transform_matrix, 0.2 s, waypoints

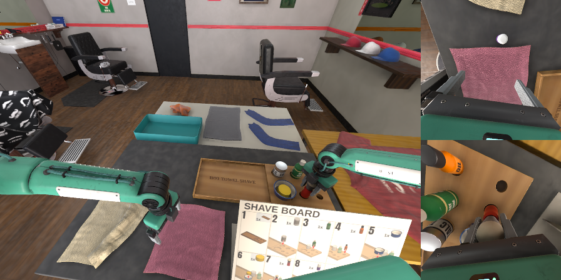R 447 -499 80, 0 0 -100, -96 -27 0, 41. L 387 90 118, -1 0 -100, 85 -53 -1, 110. Base. Head -9 41. Camera 138 -16 698, 74 -12 -66, -16 -99 0
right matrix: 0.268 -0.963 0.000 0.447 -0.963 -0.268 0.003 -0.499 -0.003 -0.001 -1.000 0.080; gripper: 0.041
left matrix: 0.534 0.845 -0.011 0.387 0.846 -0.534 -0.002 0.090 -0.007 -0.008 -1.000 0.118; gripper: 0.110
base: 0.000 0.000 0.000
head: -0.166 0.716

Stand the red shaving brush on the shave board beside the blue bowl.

right matrix: 0.268 -0.964 0.001 0.447 -0.964 -0.268 0.003 -0.499 -0.003 -0.002 -1.000 0.075; gripper: 0.031
left matrix: 0.520 0.854 -0.010 0.387 0.854 -0.521 -0.002 0.091 -0.007 -0.007 -1.000 0.118
base: 0.000 0.000 0.001
head: -0.165 0.716
